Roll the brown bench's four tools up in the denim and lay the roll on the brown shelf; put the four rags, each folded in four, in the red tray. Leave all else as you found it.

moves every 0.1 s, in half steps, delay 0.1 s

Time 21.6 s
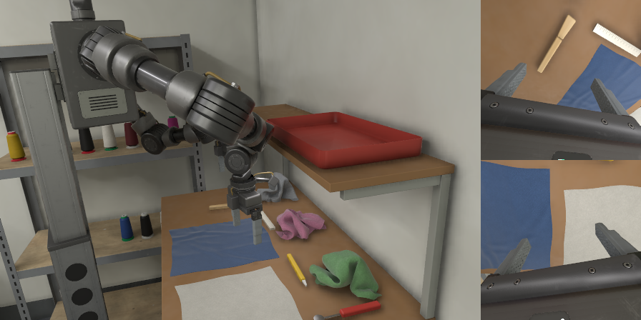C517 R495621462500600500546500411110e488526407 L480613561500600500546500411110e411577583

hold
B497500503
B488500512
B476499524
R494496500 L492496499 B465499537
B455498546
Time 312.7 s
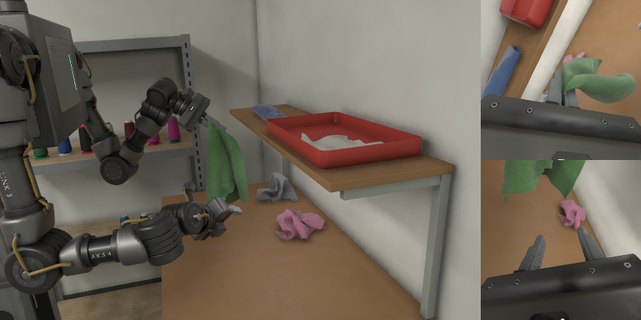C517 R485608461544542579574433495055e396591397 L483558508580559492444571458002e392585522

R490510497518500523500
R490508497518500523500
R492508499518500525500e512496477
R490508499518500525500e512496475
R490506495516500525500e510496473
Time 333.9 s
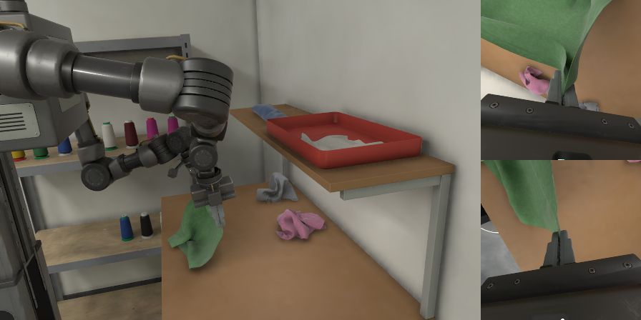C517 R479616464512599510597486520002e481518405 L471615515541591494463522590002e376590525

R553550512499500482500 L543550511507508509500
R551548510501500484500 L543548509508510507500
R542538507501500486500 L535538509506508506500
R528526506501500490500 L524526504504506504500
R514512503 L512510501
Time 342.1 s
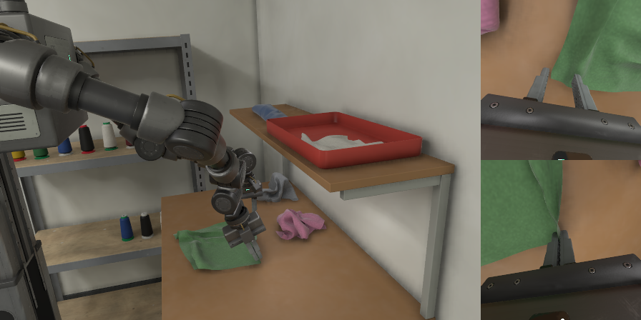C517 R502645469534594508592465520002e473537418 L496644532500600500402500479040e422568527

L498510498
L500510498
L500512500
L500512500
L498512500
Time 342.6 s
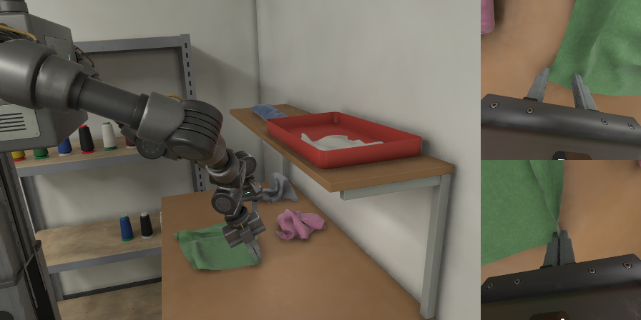C517 R502645469534594508592465520002e473537418 L496647532500600500402500479040e423567527

L500510500
L500508500
hold
L500500500
hold
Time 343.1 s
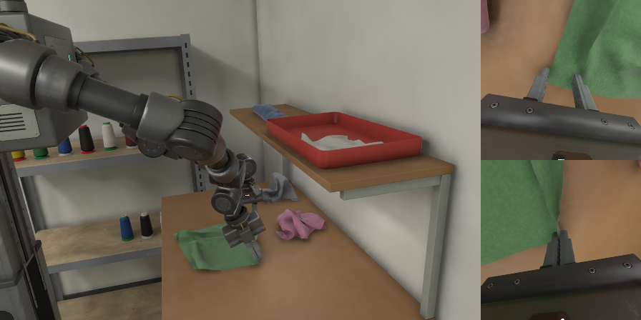C517 R502645469534594508592465520002e473537418 L496649532500600500402500479040e424566527

hold
hold
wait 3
L500502500
hold
L500504500
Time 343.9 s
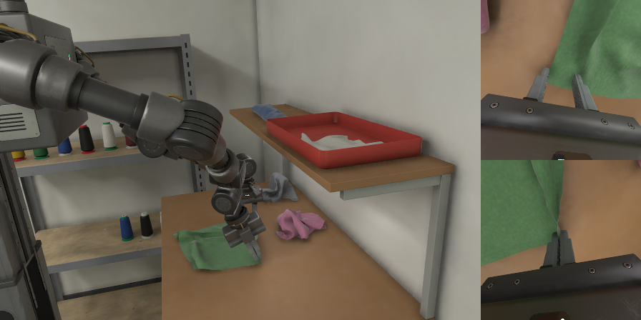C517 R502645469534594508592465520002e473537418 L496649532500600500402500479040e424566527

L498504500500500500490
L496504500
L494504500500500500490
L492504499500500500490
L492504499500500500490
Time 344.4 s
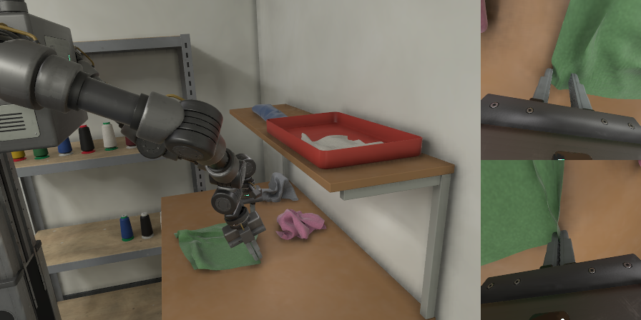C517 R502645469534594508592465520002e473537418 L495649532500600500402500479022e423567527

L492504497500500500490
L490504497500500500491
L490504499500500500495
L492504499500500500495
hold
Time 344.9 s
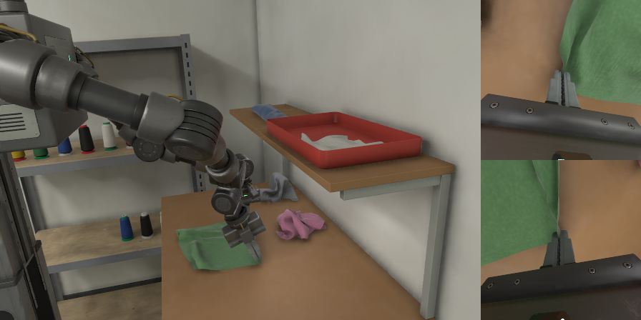C517 R502645469534594508592465520002e473537418 L493649531501600500402501479003e420569527

hold
L498506500
hold
hold
hold
R498492500 L492494495500500494500
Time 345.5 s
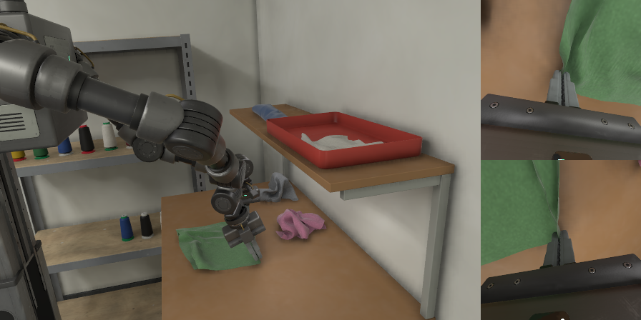C517 R502645469534594508592465520002e473537418 L493649531501600500402501479003e420569527

R496482498 L487480491501500486500
R494468496500500498500 L479462486500500478500
R490458493 L475448484498498476500
R485452491502500496500 L473442482498498476500
R485448491504500496500 L475440484498498478500
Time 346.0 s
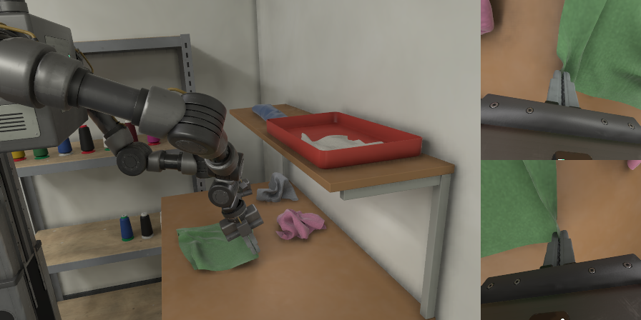C517 R500638468535593508591464520002e475533415 L489640528516599500404516478003e406579525

R483446489504500496500e517462467 L475442486496500480500
R485444487504500494500e514462469 L479440488495500482500
R483442489506500494500e512464471 L479438490495498482500
R485440491504500494500 L481436490497498484500
R485436493504500494500 L481436490497498484500
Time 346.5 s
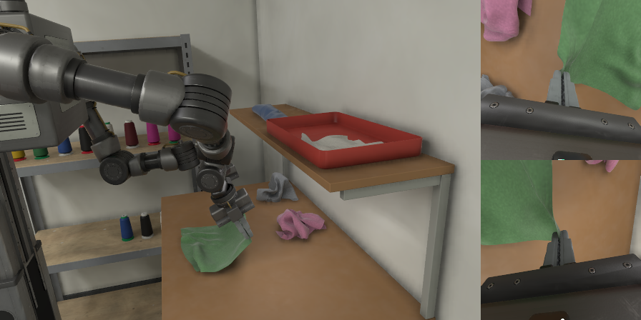C517 R496623465539591512589459518002e479524407 L483625525533594497408532476003e391586525

R487438493504500494500 L483436493497498484500
R488436493504500494500 L485436493497498484500
R490434493502502494500 L488434493499498484500
R494434496502502494500e508456499 L492434493497498486500
R498434498503500492500e508452501 L498434498497498486500
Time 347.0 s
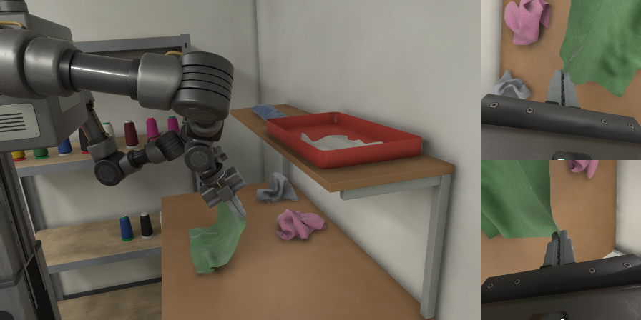C517 R493606463544588515587454516002e481515402 L479607523547588496414545474002e384589531

R500434498505500492500e506452498 L502434498497498486500e511494537
R502434498504500494500e504452498 L504432498499498486500e519492544
R504434498504502494500 L502432498499498488500e521492540
R502434498503502492500 L502434500499498490500
R502434500503500492500 L504432500499498490500
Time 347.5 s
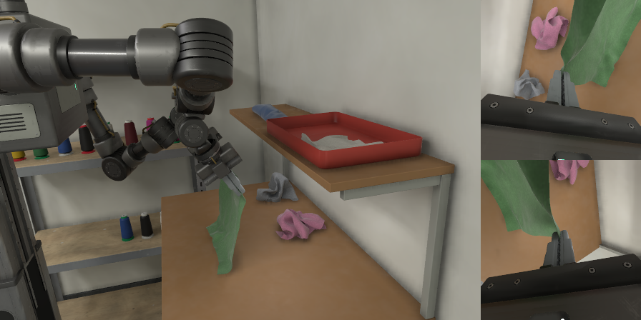C517 R493590463549585519585448514002e483502401 L480592522556582496420553472003e387587541

R504434502505500492500e500438506 L504434500499498488500
R504448500e497432510 L502448500499498490500
R502464500502502496500e497450514 L502464500
R502482500 L502482500498500498500
hold
